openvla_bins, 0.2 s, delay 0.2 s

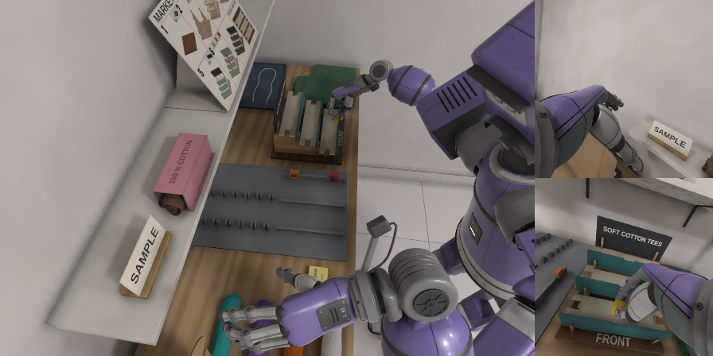R 257 -227 1324, -12 82 57, -92 -30 23, 8, tips 15 34 124, 24 56 125, 6 57 125, -10 42 56. L -14 170 519, -70 6 71, 65 -37 67, 96, tips 15 12 123, 21 -106 124, 4 -106 125, -13 -107 122. Base. Camera 1026, -5 -63 -77

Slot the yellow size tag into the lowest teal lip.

131 129 131 126 124 124 0 128 128 128 128 128 128 128 128 128 128 128 128 128 128 128 128 128 128 255 128 128 128 128 128 128 128 128 128 128 128 128 128 128 128
